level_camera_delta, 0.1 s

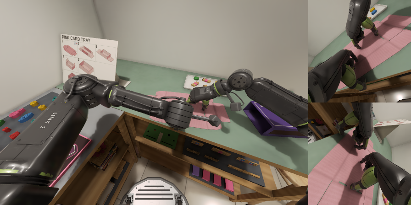R 204 390 359, 5 98 21, -98 1 21, 54, tips 15 -1 125, 13 94 126, 6 44 75, -10 40 66, -21 39 60. L 109 398 284, 2 100 8, -24 8 -97, 34, tips 16 -13 110, 15 -81 111, 6 -43 74, -10 -40 66, -21 -39 59. Base. Head 0 45. Camera 1206, 0 70 71, 100 0 0

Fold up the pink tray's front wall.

R501519498496500494491t500509501i502491501m500500497r500500498l500500498 L500503501500500500499t500500500i500500500m500500500r500500500l501500500 B500500500
